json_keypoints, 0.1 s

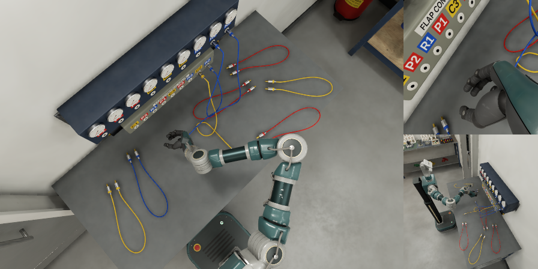R 597 -186 157, 61 59 -53, 42 -81 -41, 24, tips 15 27 124, 24 66 125, 6 67 125, -10 40 66, -21 39 59. Base. Camera 324 -124 1322, 16 -15 -97, -69 -72 0
{"arm": {"points": [523.1, -256.8, 220.3, 587.2, -168.4, 165.8, 605.9, -204.3, 147.6], "thumb": [15.0, 27.1, 124.3], "index": [23.9, 66.4, 125.4], "middle": [6.2, 66.7, 125.1], "ring": [-10.1, 40.1, 66.0], "little": [-21.0, 39.4, 59.3]}, "base": [0.0, 0.0, 0.000]}

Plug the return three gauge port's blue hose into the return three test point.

{"arm": {"points": [543.1, -270.9, 224.9, 582.1, -180.0, 153.4, 607.8, -213.7, 138.6], "thumb": [15.1, 26.9, 124.2], "index": [24.1, 66.4, 125.4], "ring": [-10.2, 40.2, 65.9], "little": [-21.0, 39.7, 59.2]}}
